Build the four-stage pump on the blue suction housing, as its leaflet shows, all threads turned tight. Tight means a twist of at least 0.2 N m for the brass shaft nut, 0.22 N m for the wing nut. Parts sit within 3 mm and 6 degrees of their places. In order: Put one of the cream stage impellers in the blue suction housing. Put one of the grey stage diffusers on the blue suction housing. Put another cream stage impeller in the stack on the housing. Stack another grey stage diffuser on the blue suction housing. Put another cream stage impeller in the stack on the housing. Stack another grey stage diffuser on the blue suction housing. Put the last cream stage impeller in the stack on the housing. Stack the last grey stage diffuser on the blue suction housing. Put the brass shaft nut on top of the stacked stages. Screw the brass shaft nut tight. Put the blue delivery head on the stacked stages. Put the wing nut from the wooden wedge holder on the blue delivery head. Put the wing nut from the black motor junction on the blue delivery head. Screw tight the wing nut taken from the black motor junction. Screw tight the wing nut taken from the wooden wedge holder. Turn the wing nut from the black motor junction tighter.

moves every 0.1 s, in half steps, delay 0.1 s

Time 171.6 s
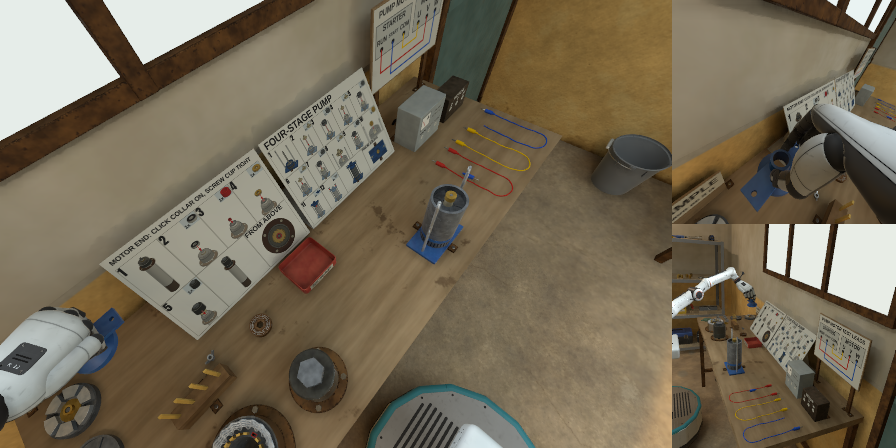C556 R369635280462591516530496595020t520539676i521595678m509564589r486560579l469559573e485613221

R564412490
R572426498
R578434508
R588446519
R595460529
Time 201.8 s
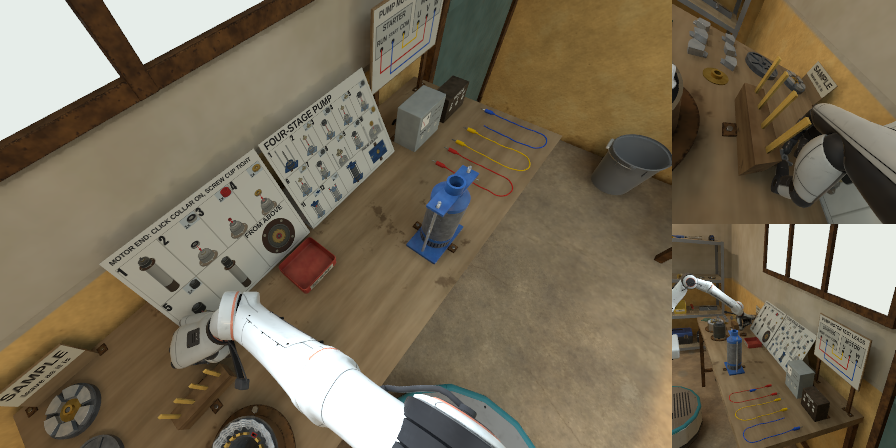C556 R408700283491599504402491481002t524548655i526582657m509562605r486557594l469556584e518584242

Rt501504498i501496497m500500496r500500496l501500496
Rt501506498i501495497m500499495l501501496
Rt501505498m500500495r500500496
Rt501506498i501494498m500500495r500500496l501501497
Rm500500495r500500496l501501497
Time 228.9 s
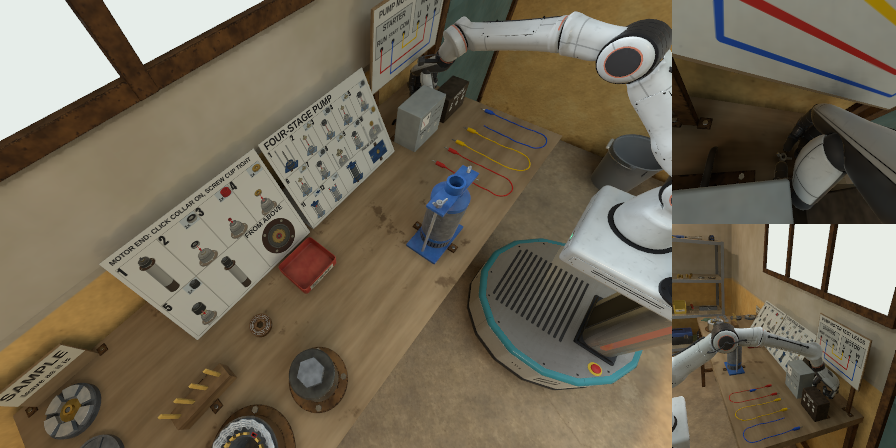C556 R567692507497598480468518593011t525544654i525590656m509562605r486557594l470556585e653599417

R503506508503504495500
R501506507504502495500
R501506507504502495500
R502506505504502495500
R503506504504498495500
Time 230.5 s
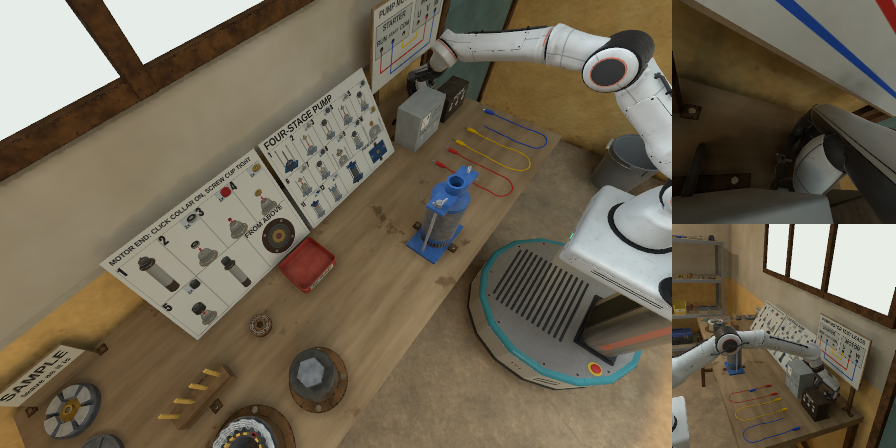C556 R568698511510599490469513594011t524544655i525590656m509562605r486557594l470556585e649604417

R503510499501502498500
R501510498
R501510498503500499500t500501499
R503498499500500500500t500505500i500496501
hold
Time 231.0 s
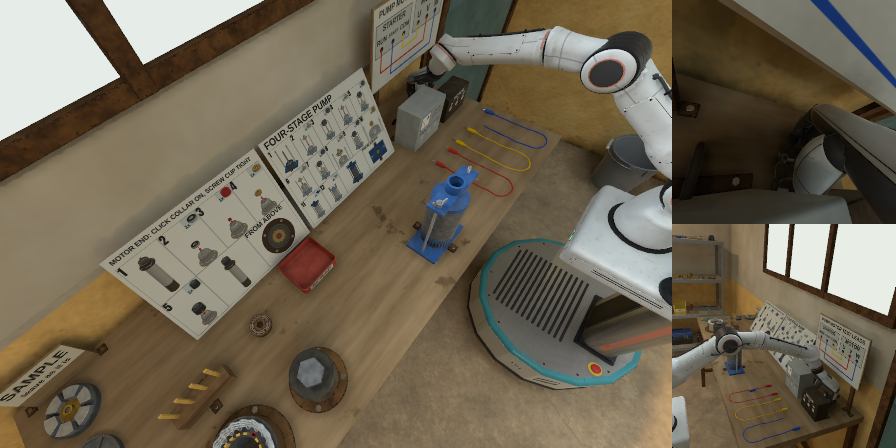C556 R568700511510599491469512595010t524544655i525589655m509562605r486557594l470556585e648604417

Rt500504500i500496501
Rt500503500i500495500
Ri500495500
Rt500503500i501495500
Rt500499499i500499499
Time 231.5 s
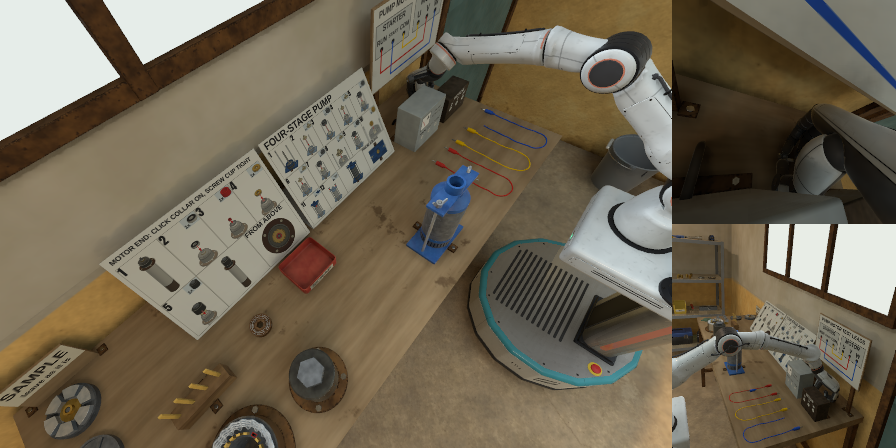C556 R568700511510599490470513594002t524550655i525583657m509562605r486557594l470556585e648604417

Rt501501498i501497498m500500498r500501499l500500499
Rt501504497i501495497m500499495r500500496l500500496
Rt501505498l501500496
R501496498t501506498i501495498m500500495r500500496l501501496
Rm500500495r500500496l501501496
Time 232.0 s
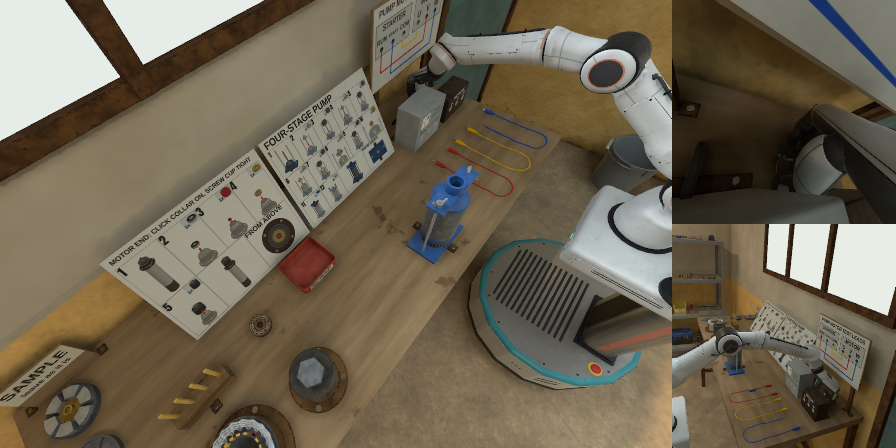C556 R568700511510599490470513594000t524550654i526581656m509561601r486557590l470556581e648605417

Rr500500496
Rm500500496r500501496l500501497
R503498499502500501500m500500496r500501496l500501497
hold
Rm500500496r499501496l500501497
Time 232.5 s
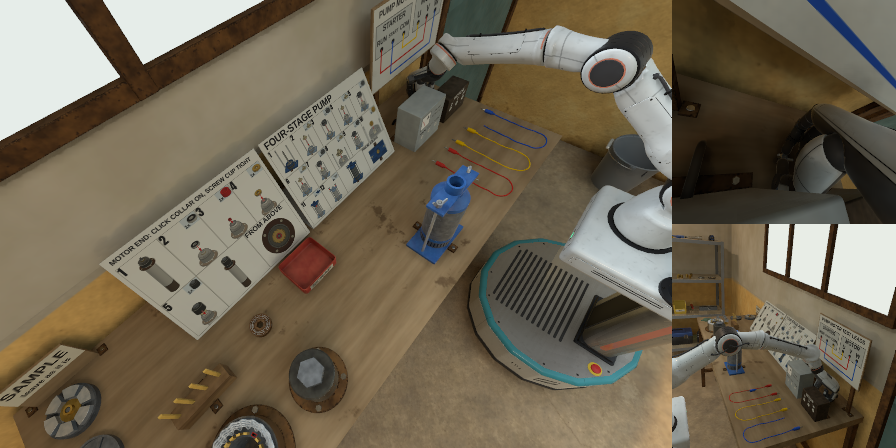C556 R568700510510599491470512595000t525550654i526581656m509562594r486558584l470558576e648604417

Rt500504499i500496499m500501498r500501498
Rt500501500i500499500m500500501r500500501l500500501
Rt500499500i500501500
Rt500498500i500502500
Ri500502499
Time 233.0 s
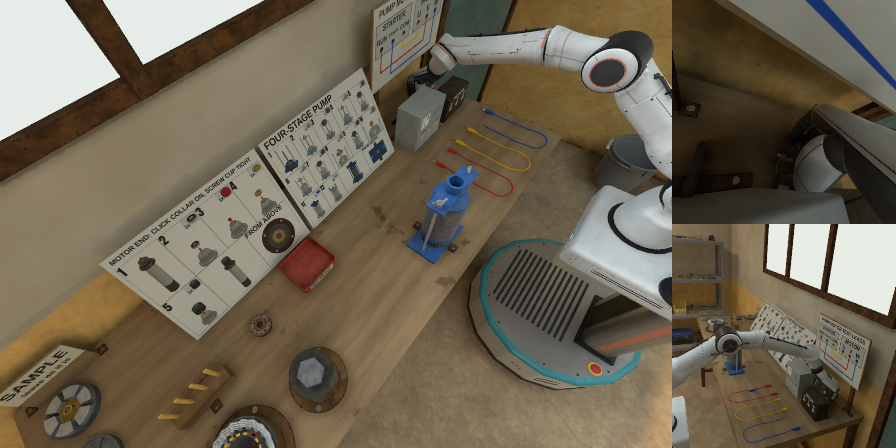C556 R568700510510599491470512594001t524549654i526582657m509562593r486558583l469558575e648604417

Rt500497500i500503500
Rt500497500i500503500
Rt500498500i499503500m500500503r500499503l500499502
Rm500500505
Rl500500502
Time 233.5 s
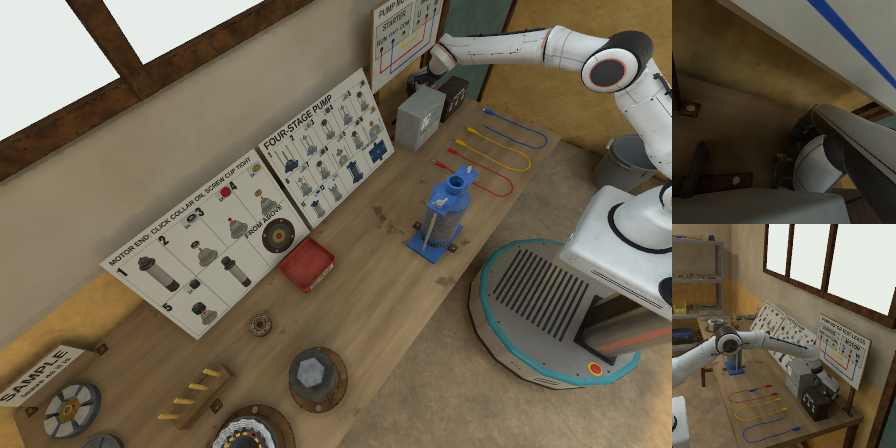C556 R568700510510599491470512595007t524546654i525586656m509561595r486557585l469557577e648604417

Rr500500502l501500502
R500504500
R500508500l501499501
R501498498
hold
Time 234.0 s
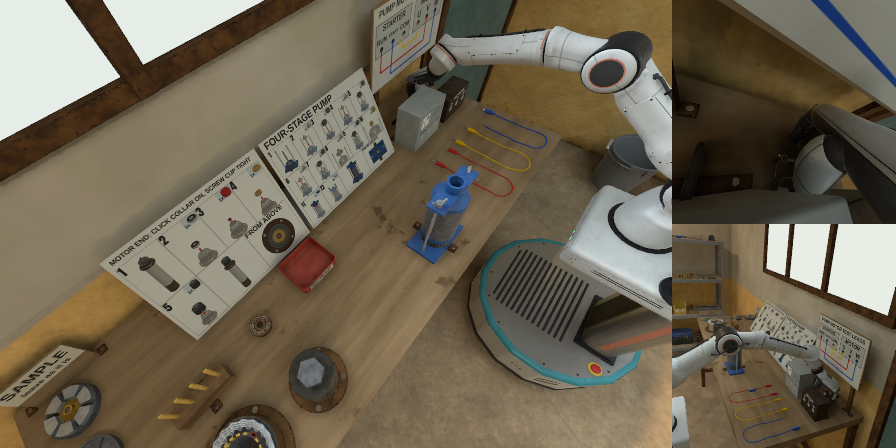C556 R568700511510599491470512595007t524546654i525586655m509561598r487557588l470557579e648604417

Ri500501501
Rm500500502r500500501l500500501
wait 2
Rm500500504r499500504l500499504
R503500499t500505500i500496500m499500506r499500505l501499505
hold
Ri500495500
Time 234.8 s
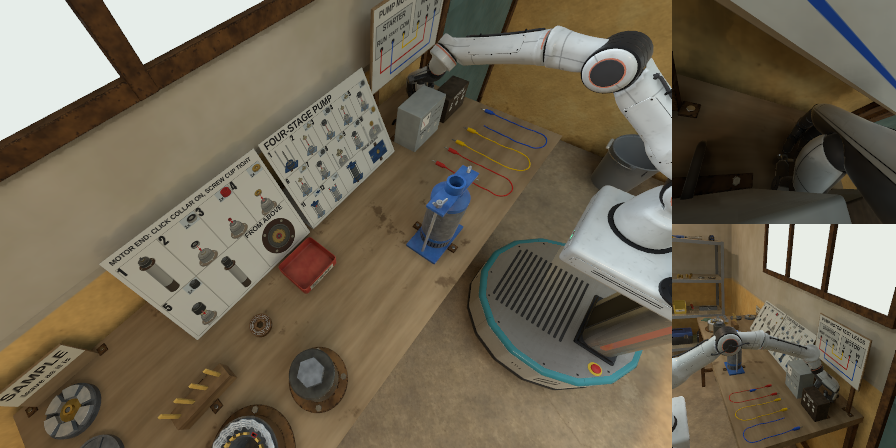C556 R568700511510599491470512595004t524548654i525585656m509561604r486557593l470555584e648604417

Rt500503500i500495500
Rt500498500i500499500m500501500
Rt500500499i500498499m500501499r500501499l500500499
Rt501503498i501497498m500500496r500500496l500500496
Rt501505498i501496498m500500495l501500496
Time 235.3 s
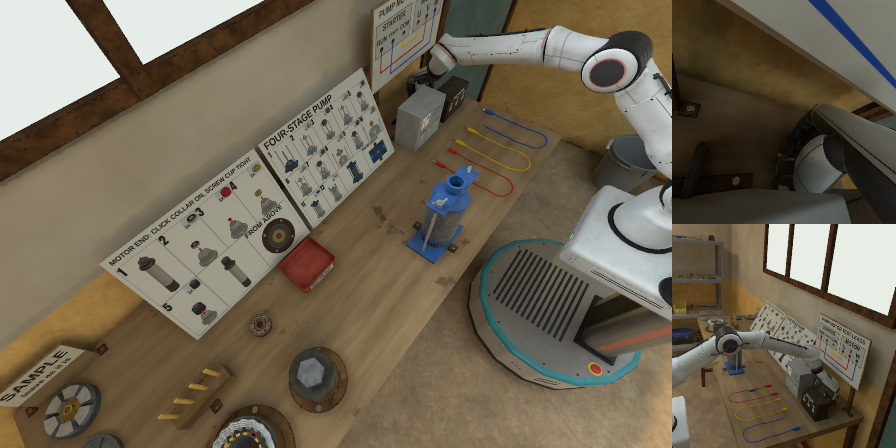C556 R568700511510599491470512595002t524549654i525583656m509561604r486557593l470556584e648604417

Rm500500495r500500496l501501496
Rt501505498i501495498m500500495r500500496l501501496
Rm500500496r500501496
Rm500500496r500501496l500501497
Rm500500496r500501496l500501497
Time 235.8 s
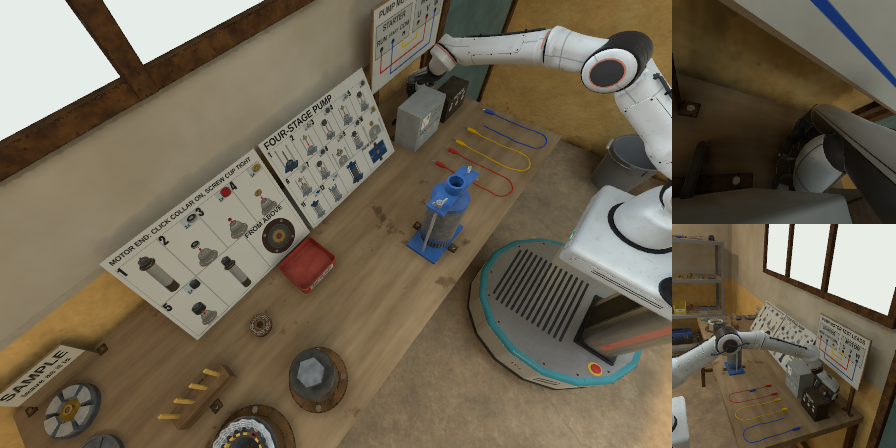C556 R568700511510599491470512595000t524551654i526582656m509561596r486557586l470557578e648604417

Rm500500496r500501496l500501497
Rm500500496r500501496l500501497
hold
Rm500502498r499502498l500501498
hold
hold
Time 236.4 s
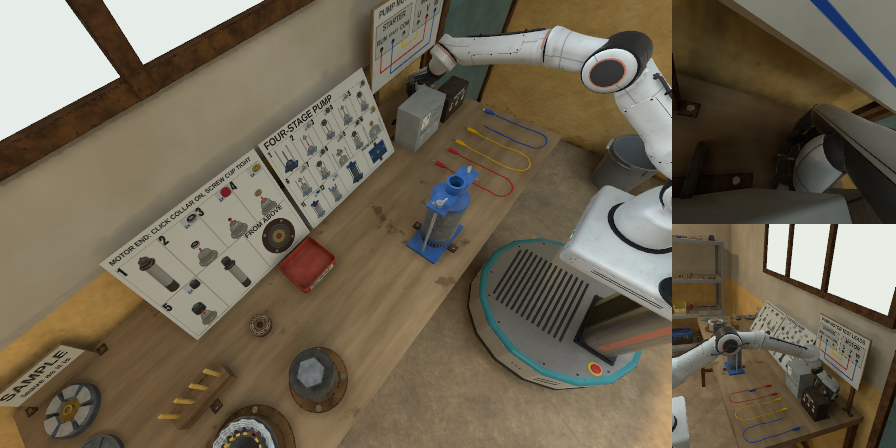C556 R568700511510599491470512595000t524551654i526582656m509563590r486559580l469559573e648604417

R501496498m500501499r500502499
R501492498
hold
hold
hold
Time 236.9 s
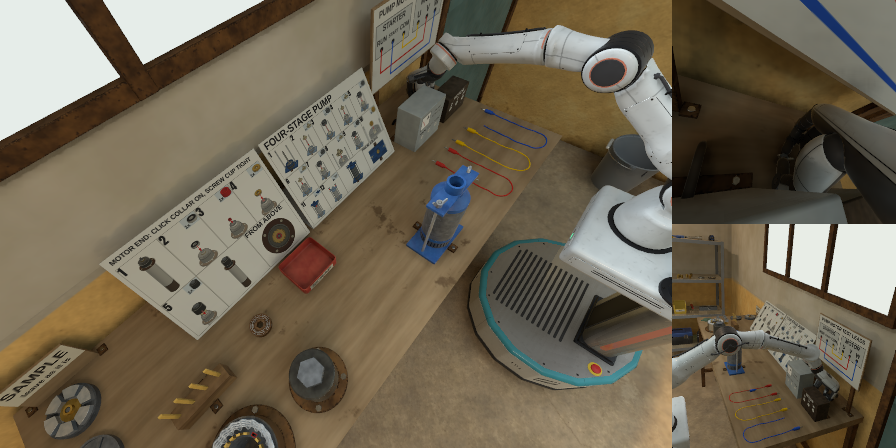C556 R568699510510599491470512594001t524551654i526582656m509564589r486561580l469559572e648604417

R502488501496502503500
R502478501490506506500
R504474500489508508500
R504478497489504508500
R502478492492498512500
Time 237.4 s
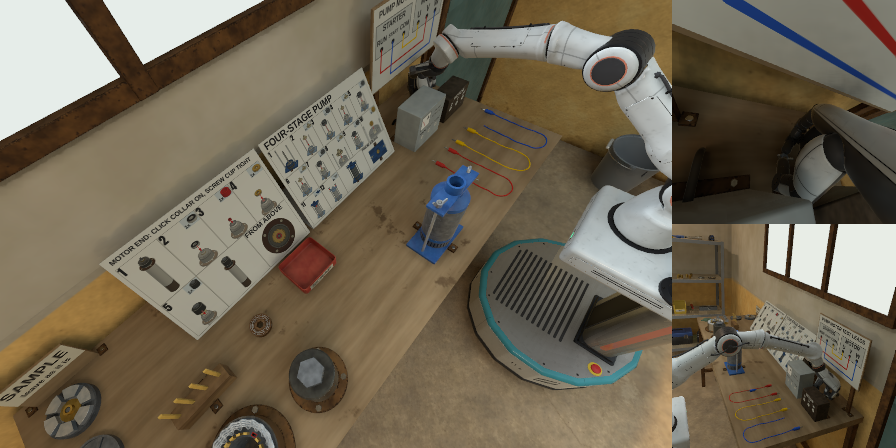C556 R568696510505599485473516595001t525551654i526582656m509564589r486561580l469559572e649604417

R500478487493494514500
R500478482494492517500
R500480480497490516500
R503480484502488514500
R506482487506486512500
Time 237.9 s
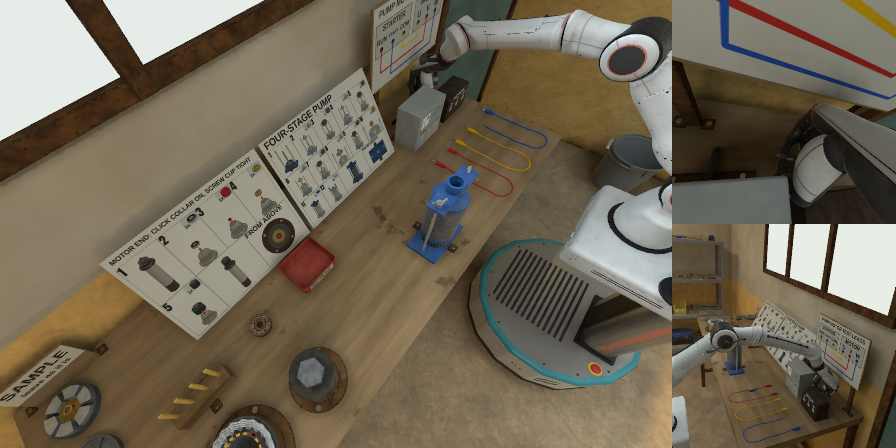C556 R566690506494598480464517592000t525551654i526582656m509564589r486561580l469559572e654598416

R507482490507486512500
R506482492509486513500
R504474495512492517500
R504466500515500520500
R507468503509510518500
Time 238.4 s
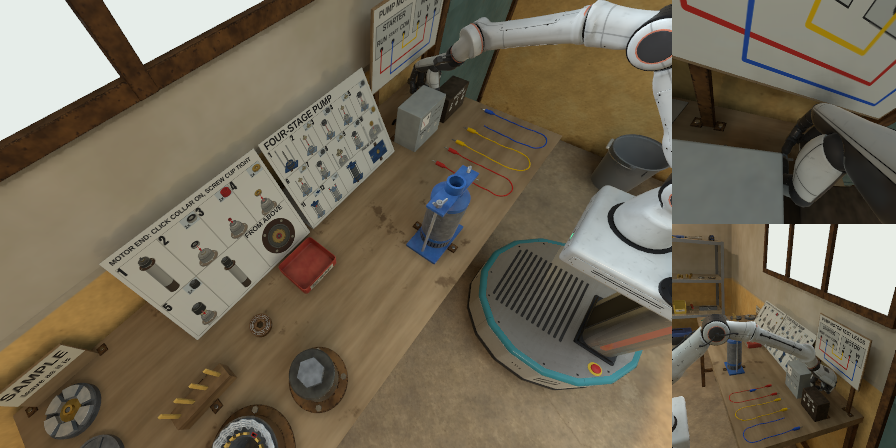C556 R566685504484598488454503589001t525551654i526582656m509564589r486561580l469559572e660589412

R506476505503516512500
R506480507500518509500
R506478507498518508500
R508474506496520505500
R513474506495522502500
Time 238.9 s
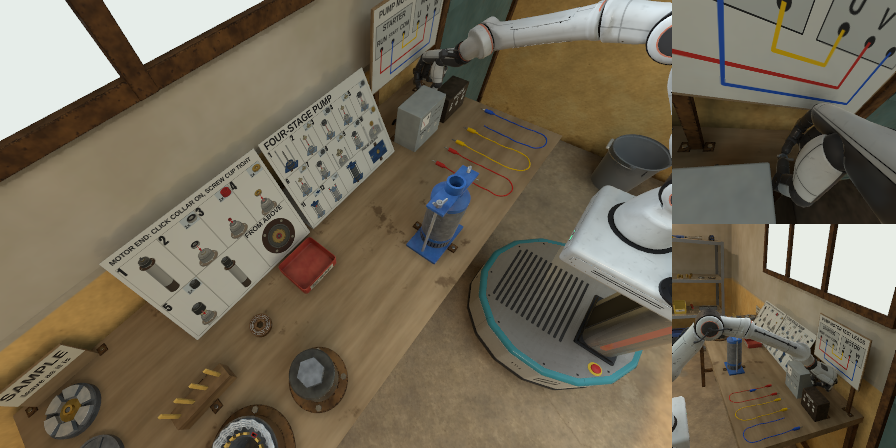C556 R567679507473596494469497595001t525551654i526582656m509564589r486561580l469559572e664584408

R513472506493524501500
R514470504493522501500
R520468500497516492500
R528466493501510483500
R528462491505510480500
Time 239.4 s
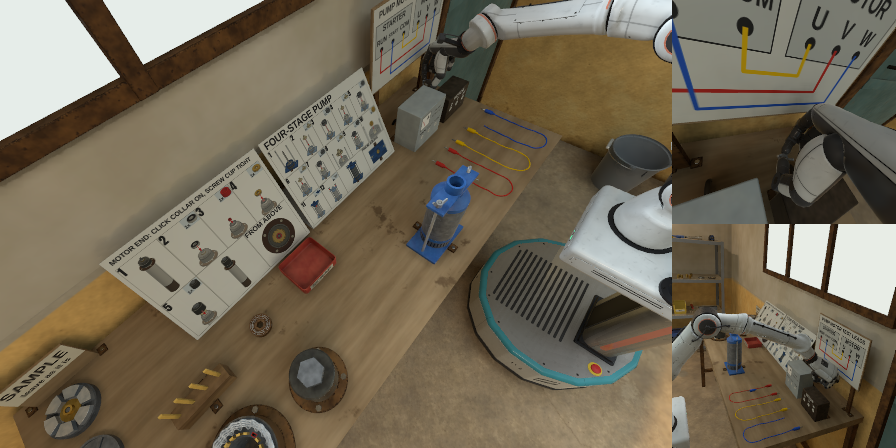C556 R571672508474596495487502599001t525551654i526582656m509564589r486561580l469559572e665582405

R528460491505510480500
R525462490504510482500
R522464491502512486500
R514476493502508490500
hold
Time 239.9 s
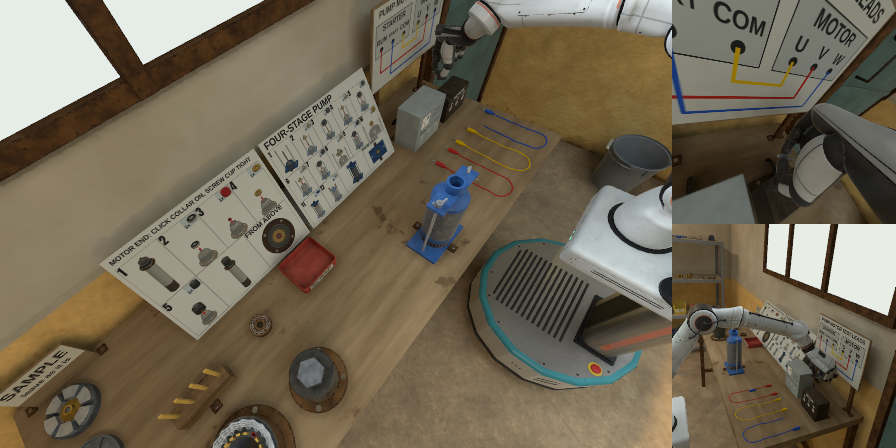C556 R579662506487599501498499600001t525551654i526582656m509564589r486561580l469559572e665579401

R501500498499500497500
hold
hold
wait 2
R513474482503508495500
R521452459503512488500
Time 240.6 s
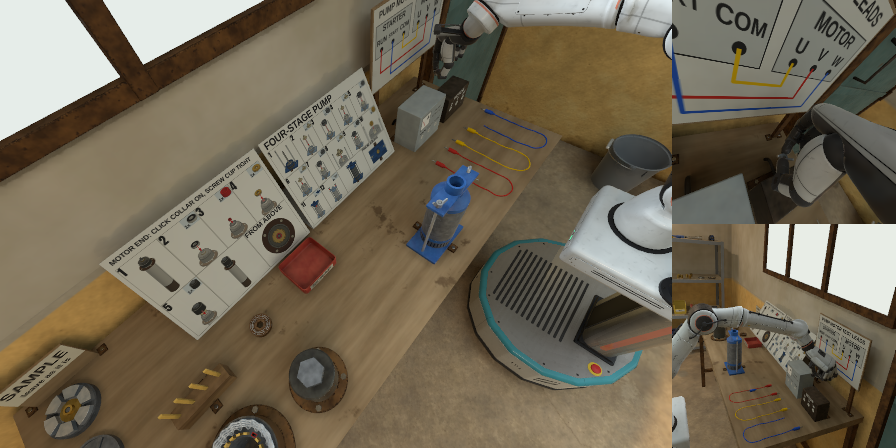C556 R579662506489599501498499600001t525551654i526582656m509564589r486561580l469559572e665579401

R515446430503504488500
R502460410500494491500
R496466401496488494500
R495468398495486496500
R496470396495484497500
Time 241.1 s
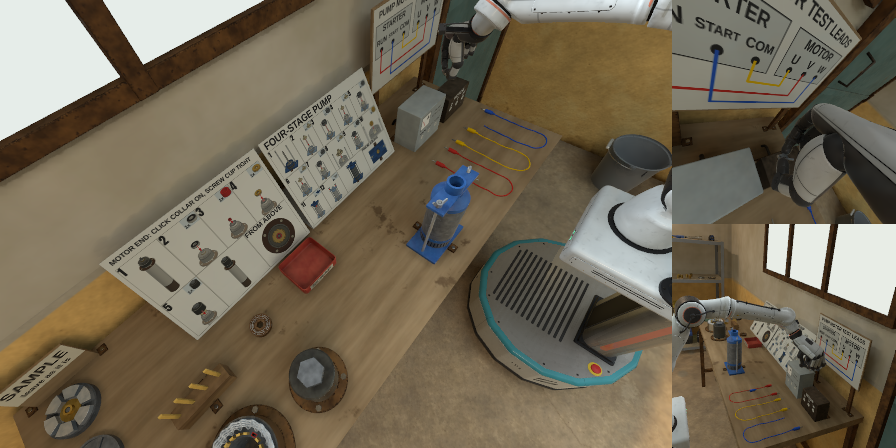C556 R581651488496600503498497600001t525551654i526582656m509564589r486561580l469559572e670572389

R495474394495484497500
R494480395495484496500
R494486395494484495500
R496490396494484495500
R496492392495484497500
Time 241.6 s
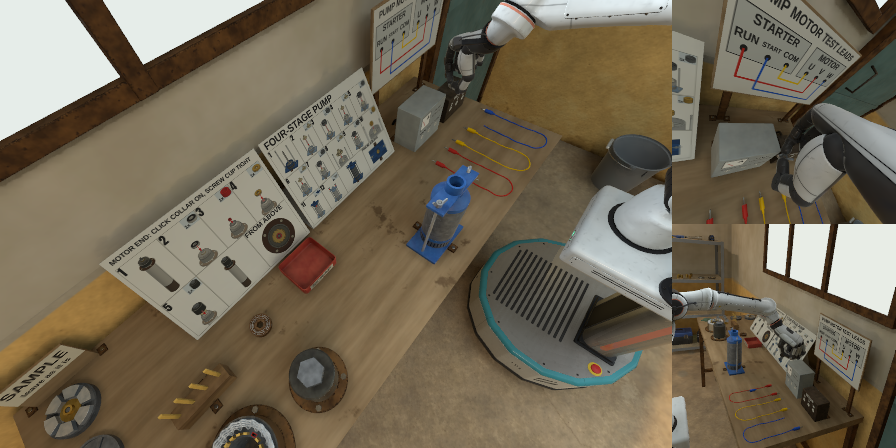C556 R579645460499600500484500599001t525551654i526582656m509564589r486561580l469559572e679566377

R494494395495484497500
R495498394494484495500
R495498394494484495500
R493494393495484497500
R495490394495482496500
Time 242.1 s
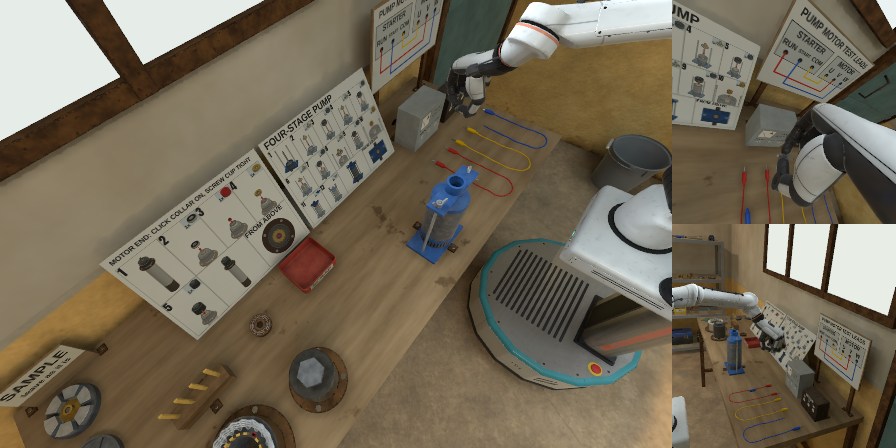C556 R577644432502600498470503595001t525551654i526582656m509564589r486561580l469559572e688564369

R496484396494482495500
R494480395494480495500
R494476395495480496500
R494472400495480496500
R495466398494478495500
